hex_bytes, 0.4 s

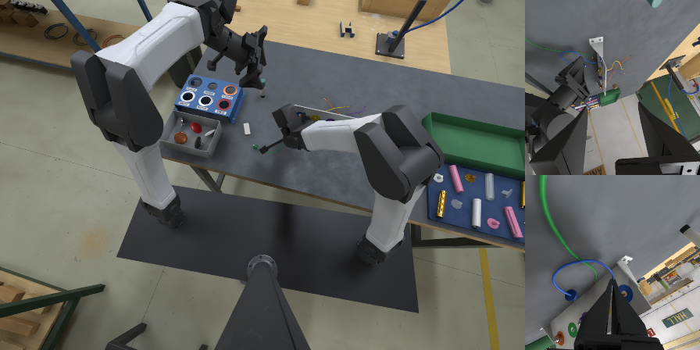R 110 637 440, 30 62 72, -47 -56 68, 2. L -4 442 499, 80 60 7, 12 -27 96, 75. Camera 680, 0 93 36, 100 0 0

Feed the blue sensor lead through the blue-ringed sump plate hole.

7E5875847787792872FFF800800800800800800000
